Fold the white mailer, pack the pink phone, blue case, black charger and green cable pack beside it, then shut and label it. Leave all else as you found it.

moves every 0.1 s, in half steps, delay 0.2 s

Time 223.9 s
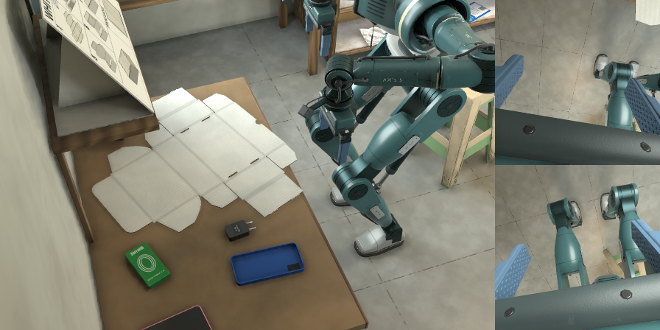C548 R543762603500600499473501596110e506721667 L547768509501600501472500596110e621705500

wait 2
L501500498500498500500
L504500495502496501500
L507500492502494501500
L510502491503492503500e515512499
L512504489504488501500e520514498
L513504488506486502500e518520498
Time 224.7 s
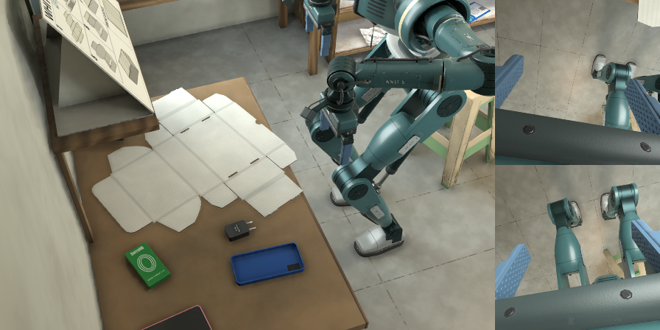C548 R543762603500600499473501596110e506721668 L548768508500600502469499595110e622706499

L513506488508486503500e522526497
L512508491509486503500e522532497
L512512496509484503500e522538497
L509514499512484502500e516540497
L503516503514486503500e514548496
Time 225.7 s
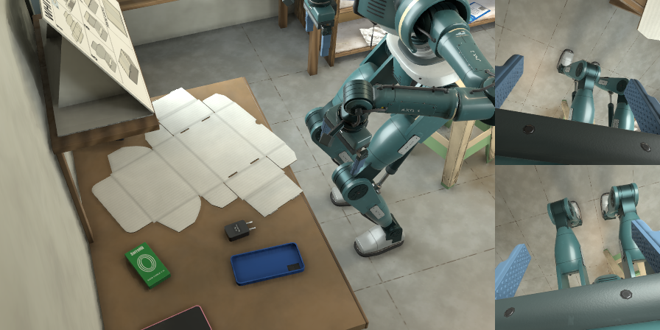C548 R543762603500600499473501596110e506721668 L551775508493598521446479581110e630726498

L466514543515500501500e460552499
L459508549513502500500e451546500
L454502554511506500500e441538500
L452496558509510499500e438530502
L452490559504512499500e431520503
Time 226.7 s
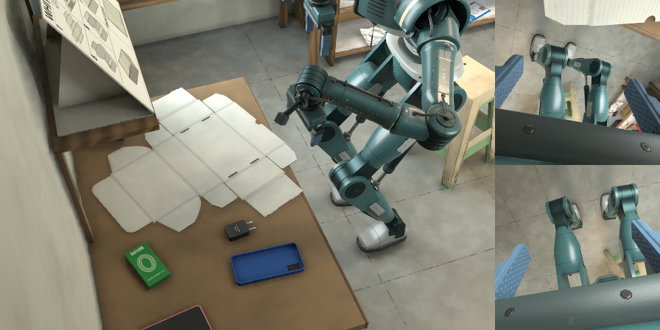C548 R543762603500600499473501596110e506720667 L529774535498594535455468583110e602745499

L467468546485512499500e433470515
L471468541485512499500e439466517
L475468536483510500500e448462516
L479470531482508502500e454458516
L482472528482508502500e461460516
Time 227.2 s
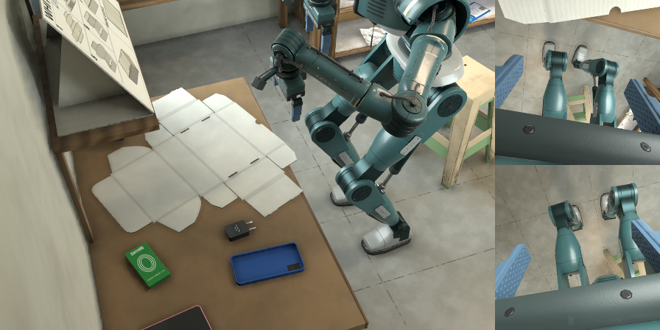C548 R543762603500600499473501596110e506720667 L520766548502597523465479591110e583738503

L486474523483506500500e462462518
L488476517485504501500e469464515
L489478513487504502500e478468514
L492482510489504502500e483474511
L495488509491502501500e486480510
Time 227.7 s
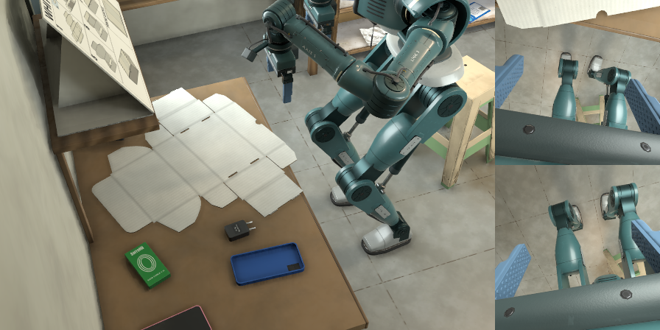C548 R543762603500600499473501596110e506721667 L516759554502600507471494595110e573728508

L496492505
L497496501497500501500
L500498500
hold
hold
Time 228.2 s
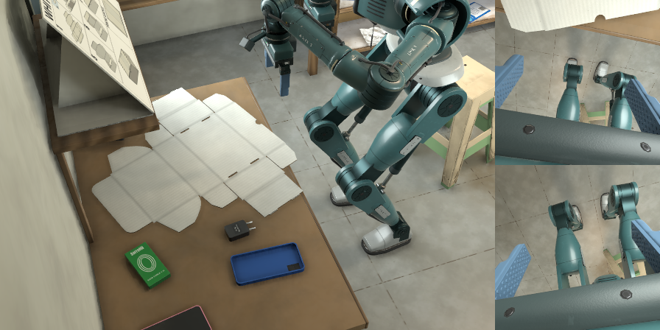C548 R543762603500600499473501596110e506721667 L515756556501600501472500596110e570723510

hold
B502500502
B509499510
B522498525
B537498540
B549497552
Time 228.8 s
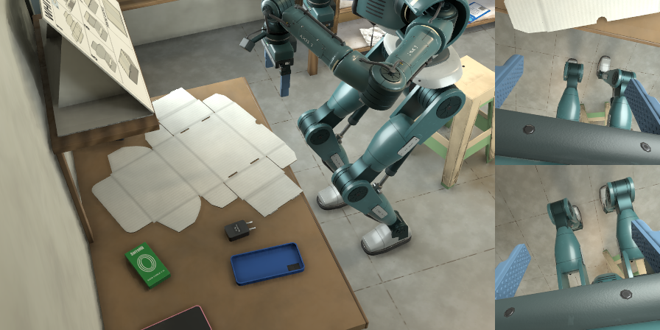C548 R542762601500600499471501596110e505721666 L514756553500600500470500595110e570723509

B556497560
B560498566
B560498567
B556498562
B550498555
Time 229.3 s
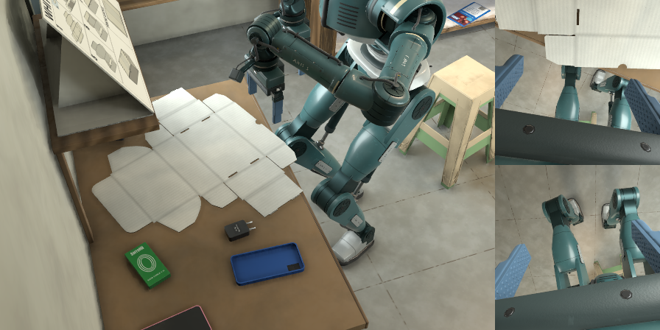C548 R522762579500600499451501587110e475720637 L506756527500600501450500587110e570723496

B540498544
L502500501 B527498530
B513499515
hold
hold
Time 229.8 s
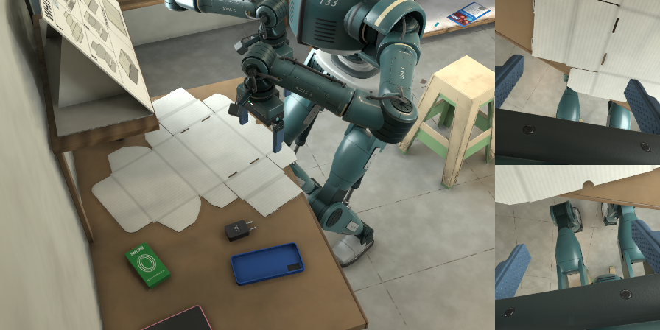C548 R511762559500600499437501578110e452721605 L503756504501600501436499577110e572723484

hold
hold
hold
hold
R474506502499500502460 L492518493497500501460e504496499
R444514502499500502460 L484536484496500505460e504498499
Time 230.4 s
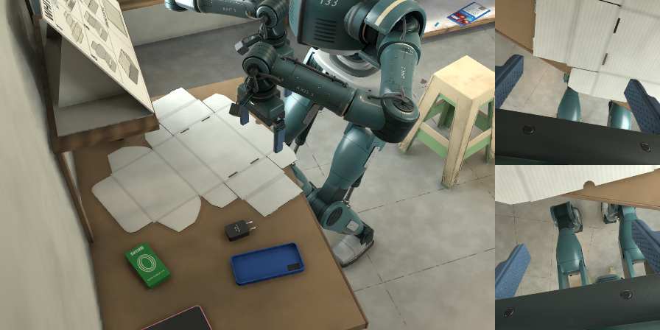C548 R512762560500600499437501578110e452721604 L504756505500600501437500577110e572723484

R416522503497500501460 L479542480496500505460e507504498
R399528503497500503460 L482542479496500505460
R392530505496500505460 L481542481496500505460
R391528504496500505460 L481542481496500505460
R391528504496500505460 L481540481494500504460
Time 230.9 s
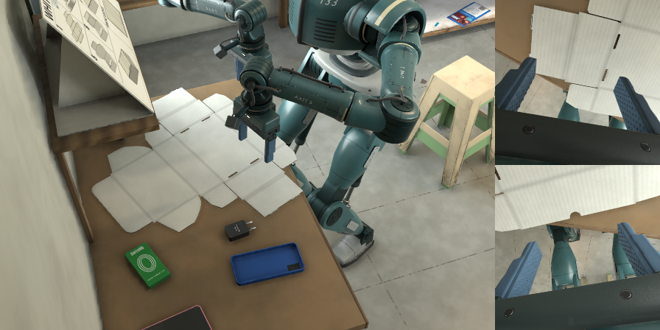C548 R495766560498600498437501577079e445724616 L500765501497600498437500577081e573724484

R389530504498500506460 L481542481494500506460
R391528504498500506460 L481542481495500507460
R391528504496500505460 L484542480496500505460
R389530504496500505466 L482540479496500505464
R391530502496500505500 L479542480497500503500
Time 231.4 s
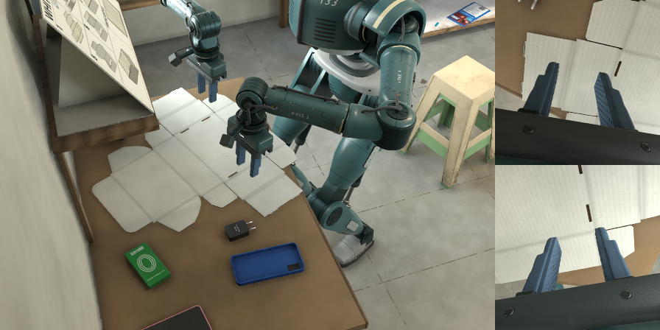C548 R465774562494600495437500577034e439729633 L495776496492600494437500577036e572729484

R398530501496500505500e496502528 L480542478497500503500
R405532499496500505500e499506516 L481544476
R427534496e500510506 L479542476
R450538491e502516494 L481540476
R465540486499500502500e503516486 L488526485
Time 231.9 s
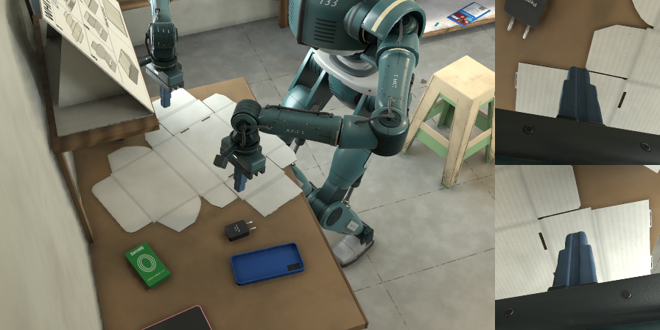C548 R436783562490599492437500577000e438732642 L490788490490599491437500577000e570734485

R474538484
R484524490
R495508496
hold
hold
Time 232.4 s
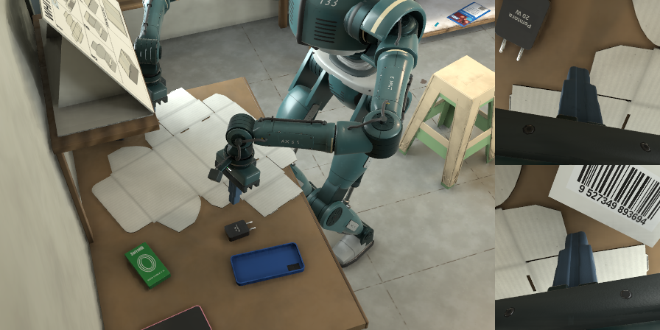C548 R427792560489599491436500577000e439736639 L487794487489599491437500577000e568737486

hold
R494516498 L498516499
R491530497 L498530499
R494532498 L497530501
R498522499 L499520502
hold
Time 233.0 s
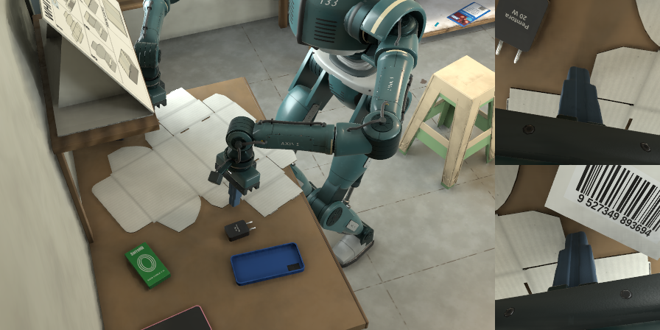C548 R425795559489599491437500577000e439737639 L487797487489599491437500577000e567738486

hold
hold
L499504497
L499506497
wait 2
R506502494 L492504506
R511498487 L488500511
R511492487 L488494511
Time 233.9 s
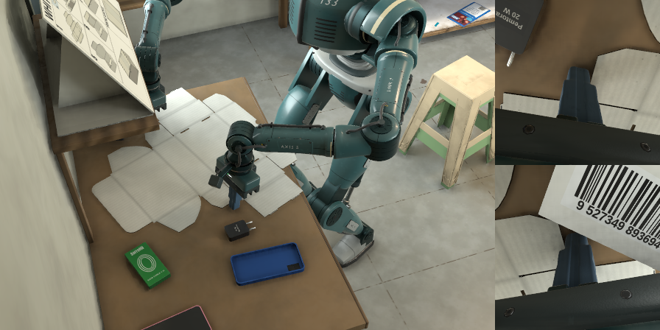C548 R425798559489599491437500577000e439738639 L487799487489599491437500577000e567739486

R505482493 L494484506
R508470490 L492470510
R511462487 L488462515
R517458481 L482460521
R521458478 L481460523
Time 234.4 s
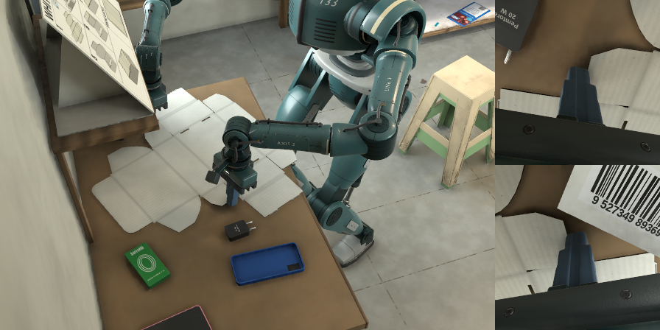C548 R426794558488599492437499578000e439737637 L485796488490599490436501577000e565738486

R507474492 L492474510
R492494512 L507492492
R481514523494500494500 L519514477506500506500
R479530522489500490500 L521532476511500510500
R489544513492500493500e499520527 L513546486
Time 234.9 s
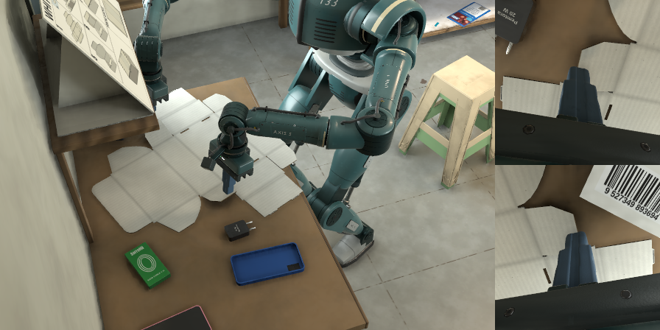C548 R428787556489599492437500577000e439734636 L484788490490599491437500577000e564735487

R499548502e502518507 L501546498504500501500
R506532494496500499500e501512496 L493532508504500501500
R508510488495500496500 L490510511503500503500
R511488487493500495500 L489488513506500506500
R512476485492500493500 L488474515508500507500
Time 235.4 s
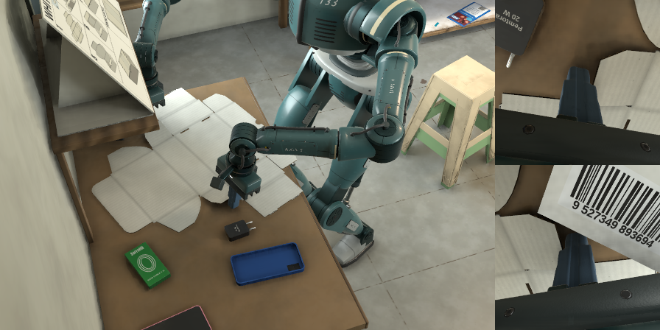C548 R426796559494599485437508577000e439739641 L486798487485599497437492577000e569740486

R515470482 L485470518506500506500
R518470479 L481470523
R525470471498500499500 L477472530
R531474464 L470476536
R533482461 L467482541
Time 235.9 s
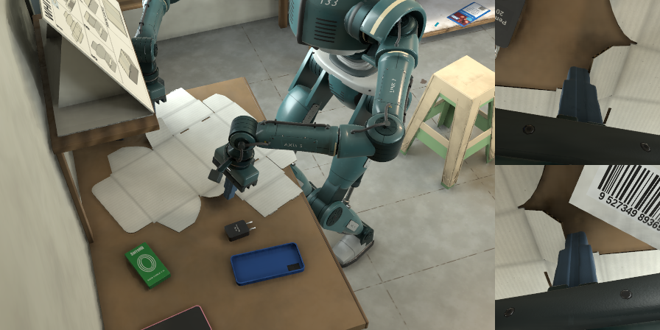C548 R429790555498598481437513577000e439737640 L483792491480598501437486576000e569739486

R531486460 L467486539
R533494461 L467496539e462492512
R532504462 L468506538
R529516466 L470516536
R526526469 L474526531
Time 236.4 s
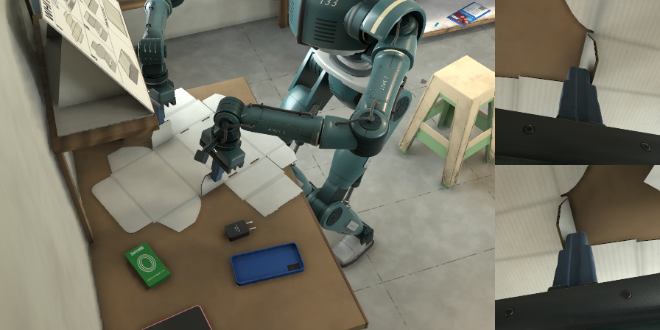C548 R437785545498598481437514577000e440736631 L475787501480598502437486576000e560737488

R521532476 L479532524
R515534482e507510486 L485534518
R508530488 L492530512
R505524493 L495524507
R503514497 L497514501
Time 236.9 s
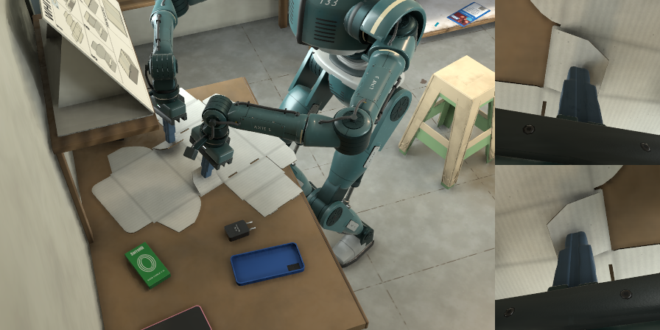C548 R443792537498598480437514577000e443739623 L469794509480598502437486576000e553740492

R500502500 L500502500
R495482507 L504484495
R489466513 L508466488
R482458521 L519456477
R475460529 L526460469
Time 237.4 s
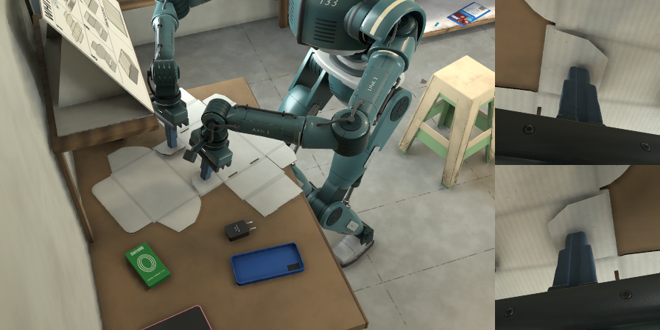C548 R444794537498598480437514576000e443739623 L468796509480598502437486576000e552741492

R467470539 L533470461
R464482549503500499500 L543482456499500496500e540484482
R473496571515500499500 L565496459499500485500e542484483
R489506587526498498500 L584508472498502474500e539488486
R501510581524498498500 L580510490498502476500
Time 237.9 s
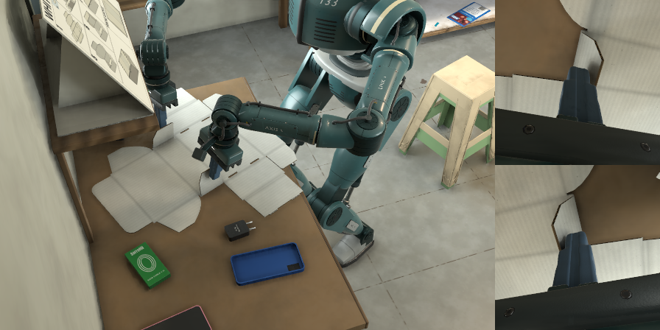C548 R436785546498598481437514577000e440736632 L476787500481598501437487576000e560737488

R514510569518498498500 L569508503498500482500
R534512567513500498500e495498545 L571512522500500489500
R551512566e496500554 L575514539500500494500
R565512569e498502561 L580514551
R572514572503500499500 L580514557
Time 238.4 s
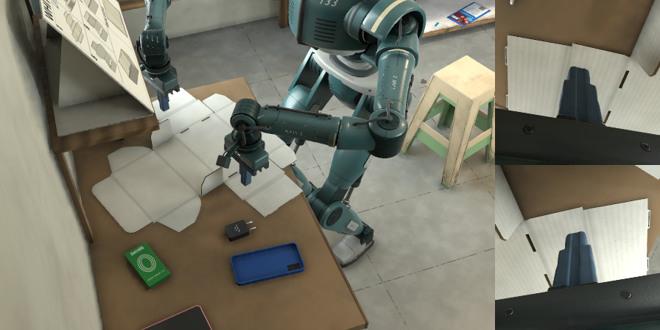C548 R438787567500600498436501577000e438735643 L496789499498600500436499577000e571736485

R575516571 L583516561501500498500
R574514568 L581516560
R562512558 L567514551
R545508541 L548510538
R524506521 L527506520
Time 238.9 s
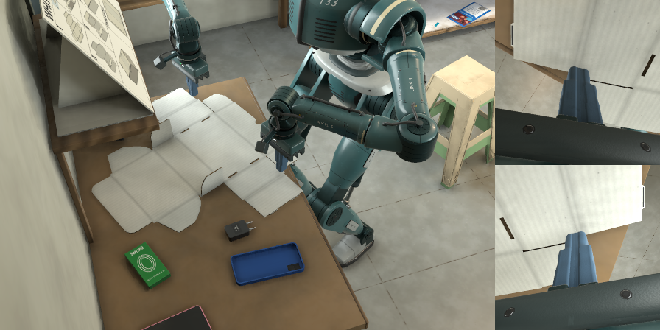C548 R458791586499600500437500577000e439736659 L519793514500600499436500577000e588737483

R508502507
hold
hold
R504518501 L502516505
R509532503 L506532508
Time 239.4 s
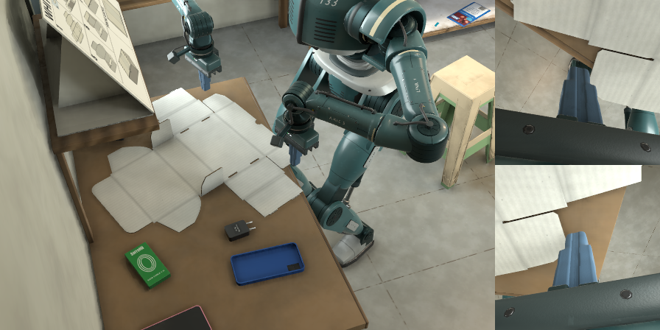C548 R464792592500600500437500577000e439737663 L526794519500600500436500577000e592738484

R508530503 L504530506
R504516499 L501518504
R506506494 L493508508
R508500488 L490500511e484498499
R506492489e496492486 L488492511e486492497
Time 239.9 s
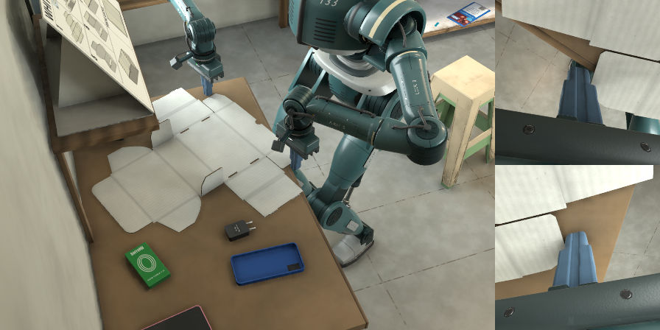C548 R465798592500600500437500577000e440740662 L526799520500600500436500577000e592741484

R504484495 L489482507
R506472494 L488468511
R510464489 L485458514
R515458480 L483456519
R518460479 L482460521
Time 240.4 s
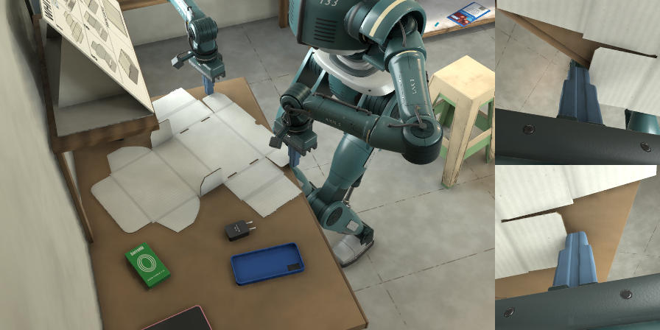C548 R466795590499600501437499578000e439738660 L525797521501600499436502577000e589739484

R507474492 L493474508
R492494510496498499500 L508492488503500503500
R481514523492500493500 L519512477508500507500
R481532525485500488500 L521532476513500511500
R488544515485500488500 L512546485514500513500
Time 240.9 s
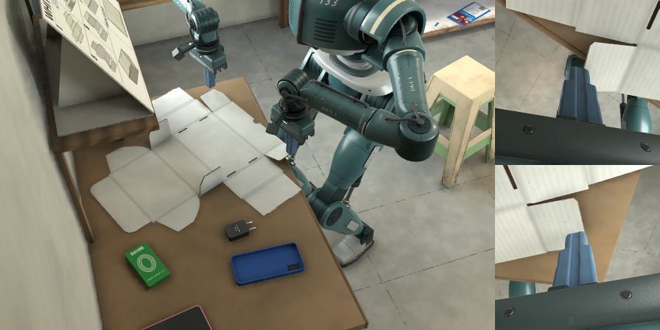C548 R468787589500600500436500577000e438735658 L524789523500600500436500577000e588736483

R499546502489500490500 L501546498511500510500
R505530491494500494500 L493530508507500505500
R508510488 L490510511
R511488487 L489488513
R512474485 L488474515
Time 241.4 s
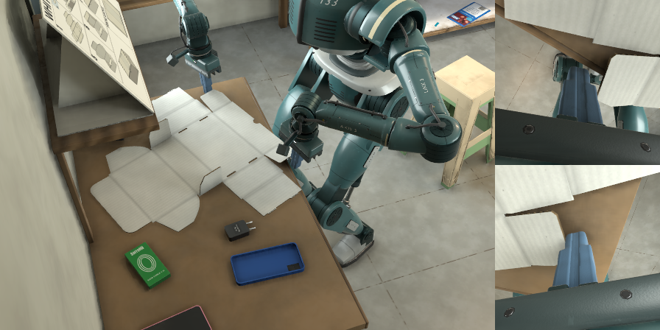C548 R465796591509599490437514576000e441739670 L526798520492599511437486576000e599740485

R514468484 L486468516
R518470479 L482470521
R524472472e492490461 L476472528
R531474464e491486448 L470474536
R533482461e492494444 L467480539e446496498
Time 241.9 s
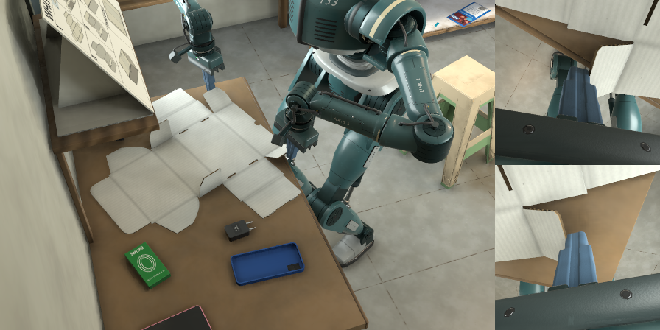C548 R468790588508599490437513577000e440738665 L523792524492599510437487576000e594739484

R533486461e496500446 L467484539e446492498
R533494461 L467494539
R532506462 L468506538
R529518466 L469516536
R526526469 L472526531
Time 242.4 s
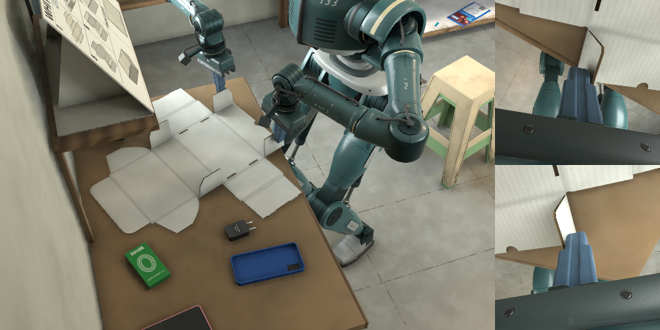C548 R477786578509599489437514576000e438737650 L515787534492599510437487576000e580738484

R521532476 L479532524
R515534482 L485532518
R510530491 L492530512
R506522494 L495524507
R501514496 L497514503
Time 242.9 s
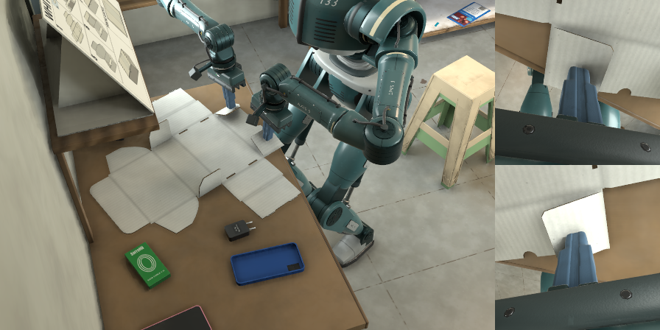C548 R483792570509599489437514576000e439741640 L508794541492599510437487576000e569742486

R500502500 L500502500
R495482507 L504486495
R489464513 L510466489
R480458521 L518456479
R475460529 L526460469
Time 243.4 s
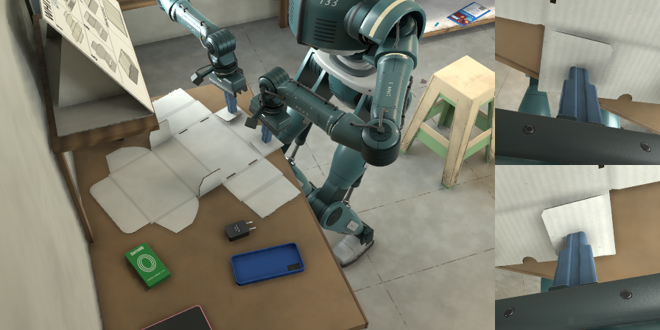C548 R484794570509599489437514576000e439742640 L508796542492599511437486576000e569744487

R467470539 L533472459
R459482545501500503500 L538482452
R442494545508500507500e498478554 L536492434493500495500
R424500543513500511500 L531500418487500489500
R412506539513500511500 L524506407486500487500
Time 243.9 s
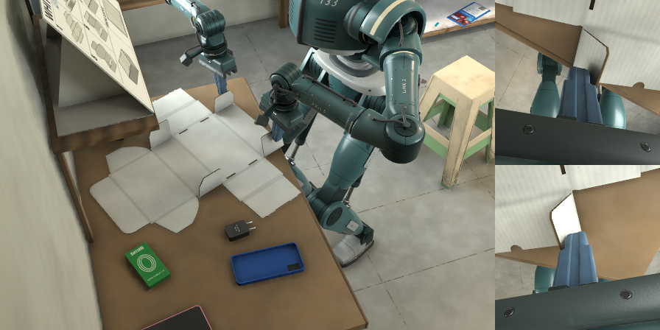C548 R476785579508599489437514576000e438737652 L515787533491599511437486576000e581738484

R410510534512500508500 L516508404489500490500e534484499
R409514525509500505500 L510512404492500493500
R404518520 L504518402
R406520516 L499522404
R409520513499500502500 L497518406
